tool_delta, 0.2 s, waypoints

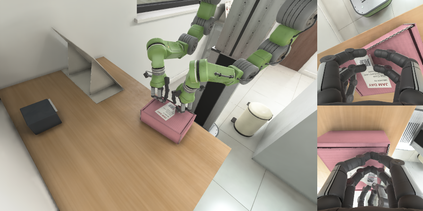R 73 524 553, 20 97 -15, 55 2 83, 0, tips 18 -4 144, 18 5 144, -18 5 146, -18 -4 146. L 162 522 517, -7 97 23, 35 24 -90, 13, tips 18 14 131, 18 -14 130, -18 -15 131, -18 15 131. Base. Camera 619, 8 72 69, 99 -11 0

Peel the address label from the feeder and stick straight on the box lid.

R503503511498499500500t501529480i500458467m500456463r500545462 L498497499510500484501t500500500i500500500m500500500r500500500
